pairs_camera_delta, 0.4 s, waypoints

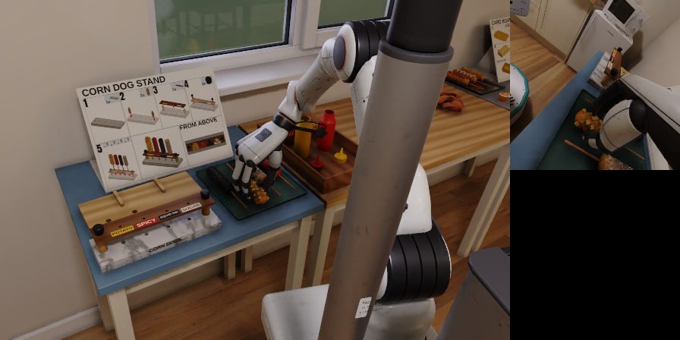R 4 57 1183, -10 84 53, -83 23 -52, 35, tips 23 37 178, 30 94 178, 6 93 178, -14 57 93, -31 56 85. Base. Camera 749, 4 -82 -56

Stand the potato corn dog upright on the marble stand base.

position x=-1 y=-18 z=-14 rotation rx=-0.8 ry=+0.3 rz=+0.4 grip=-14 thumb thumb_x=+1 thumb_y=+17 thumb_z=-5 index index_x=+0 index_y=-9 index_z=-3 middle middle_x=+0 middle_y=-7 middle_z=-2 ring ring_x=+0 ring_y=+0 ring_z=+0 little little_x=+1 little_y=+0 little_z=+0 | base forward=+0 left=+0 turn_left=+0.0
